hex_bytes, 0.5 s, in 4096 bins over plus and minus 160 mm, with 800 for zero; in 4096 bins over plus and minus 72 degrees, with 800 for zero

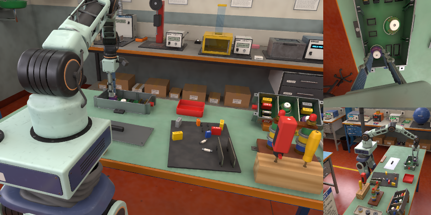R -245 499 1166, -1 100 1, -8 1 -100, 33. Base. Camera 555, 1 45 89, 100 -3 0

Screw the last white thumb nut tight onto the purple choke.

8008007FB7FA7FE1B0C1E800800800
